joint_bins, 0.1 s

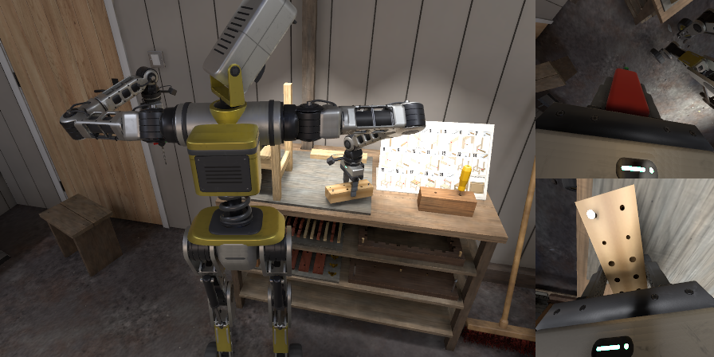R joints 81 82 -120 110 74 -54 107, 309 -403 824, 0 1 -100, 96 28 0, 60. L joints 66 76 -51 119 -87 107 -19, 356 339 1076, 0 0 -100, -87 -50 0, 42. Torso joints 472. Base. Camera -871 -172 1620, 84 7 -53, 5 -100 -4

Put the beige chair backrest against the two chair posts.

126 122 131 131 125 125 159 115 128 128 128 128 128 128 128 74 128 128 128 128
